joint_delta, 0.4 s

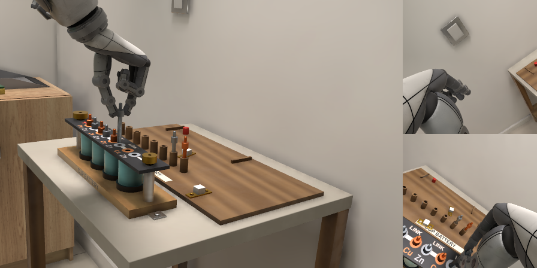R joints 121 73 -97 132 -100 70 -91, 471 -151 149, 2 1 -100, 100 -1 2, 2, tips 16 38 134, 17 63 135, 7 49 68, -11 47 60. L joints 78 90 -36 125 91 -92 57, 540 342 305, 0 0 -100, -100 0 0, 104, tips 9 10 133, 25 -112 135, 6 -113 135, -11 -113 131. Torso joints 587. Base. Camera 111 -868 343, 58 76 -28, 81 -59 7

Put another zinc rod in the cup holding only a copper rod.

R493497498505488499510498t501514495i502487495m500500500r500500500 B500500500
